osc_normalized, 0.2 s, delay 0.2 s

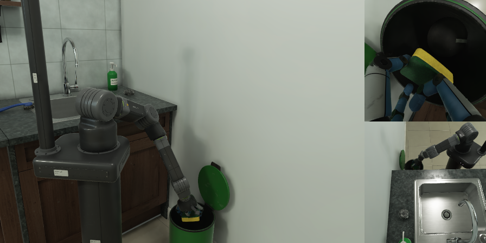R 268 -392 357, 32 -25 -91, 18 96 -20, 80, tips 0 -48 147, -21 0 94, 0 48 147, -51 0 147. Camera -989 -356 1320, 94 3 -33, 5 -100 5

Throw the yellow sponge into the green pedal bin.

[0.000, 0.000, 0.000, 0.000, 0.000, 0.000, -0.03, 0.000, -0.047, 0.004, 0.000, 0.000, 0.000, 0.000, 0.054, 0.002, 0.000, 0.000, 0.000]
